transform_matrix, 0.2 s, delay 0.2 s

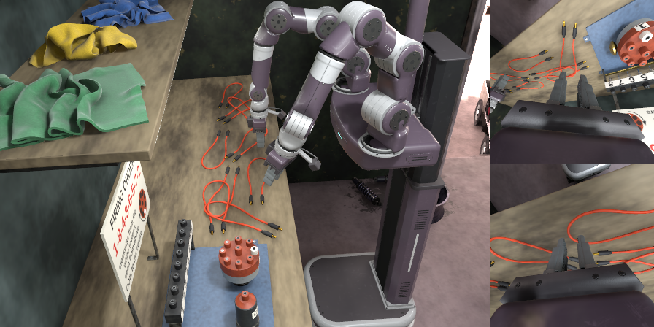R 392 -209 908, -1 0 -100, 11 99 0, 23. L 384 233 1073, 30 -24 -92, 64 77 1, 24. Base. Camera 453 1207 1831, 0 -81 -58, -100 4 -6
right matrix: -0.994 0.112 -0.007 0.392 0.112 0.994 0.005 -0.209 0.008 0.004 -1.000 0.908; gripper: 0.023
left matrix: -0.703 0.643 0.303 0.384 0.595 0.765 -0.245 0.233 -0.390 0.008 -0.921 1.073; gripper: 0.024
base: 0.000 0.000 0.000

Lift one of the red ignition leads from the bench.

right matrix: -0.992 0.130 0.003 0.393 0.130 0.992 0.000 -0.220 -0.003 0.001 -1.000 0.885
left matrix: -0.703 0.644 0.303 0.384 0.595 0.765 -0.245 0.233 -0.390 0.008 -0.921 1.073
